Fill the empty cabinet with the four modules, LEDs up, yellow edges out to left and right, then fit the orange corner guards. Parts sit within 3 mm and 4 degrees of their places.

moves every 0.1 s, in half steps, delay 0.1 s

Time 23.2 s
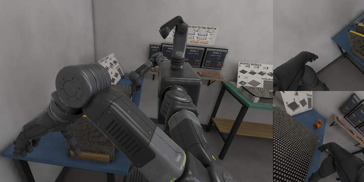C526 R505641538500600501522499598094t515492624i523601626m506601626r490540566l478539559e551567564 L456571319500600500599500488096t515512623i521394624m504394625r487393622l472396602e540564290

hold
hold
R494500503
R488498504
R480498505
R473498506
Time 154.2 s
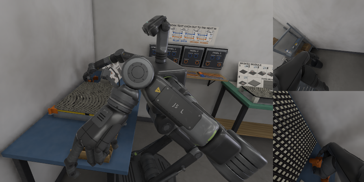C526 R385646602516585550402509516021t515522624i515572625m506544574r490540566l479539559e472567570 L482572316500600500572500569095t515508624i524399626m507399625r490460566l478461560e565565316

R491446467
R492458473
R496470483
R500484492
hold
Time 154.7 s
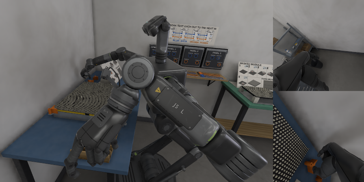C526 R384636597516585550402509516021t515522624i515572625m506544574r490540566l479539559e473564571 L482572316500600500572500569095t515508624i524399626m507399625r490460566l478461560e565565316

R500498500
hold
R500500502
R502504509
R506510518
R510518529
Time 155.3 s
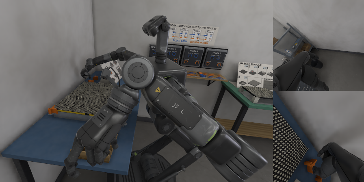C526 R384637599516585550402509516021t515522624i515572625m506544574r490540566l479539559e473565571 L482572316500600500572500569095t515508624i524399626m507399625r490460566l478461560e565565316

R512528538500502502500
R510536535
R508542527
R503542513
R501540506
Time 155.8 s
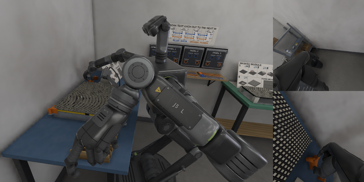C526 R386647606516586549402509517021t515522624i515572625m506544574r490540566l479539559e472568571 L482572316500600500572500569095t515508624i524399626m507399625r490460566l478461560e565565316

R500532500
R500522498
hold
hold
R500498500
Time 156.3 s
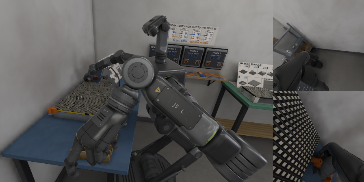C526 R386652606516586549402508517021t515522624i515572625m506544574r490540566l479539559e470570569 L482572316500600500572500569095t515508624i524399626m507399625r490460566l478461560e565565316

hold
R500498498
R499490494
R497478487
R495462478
R492450473
